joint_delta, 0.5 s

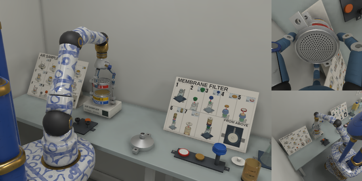R joints -36 30 -13 75 7 75 -111, 524 240 192, 1 0 -100, -69 72 0, 108, tips 0 -62 147, 53 31 147, -54 31 147. Torso joints 436. Base. Camera -411 -763 724, 72 58 -39, 64 -77 4

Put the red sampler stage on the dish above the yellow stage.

R500500501511500489500485t500523499i469484497m531482497 B500500500
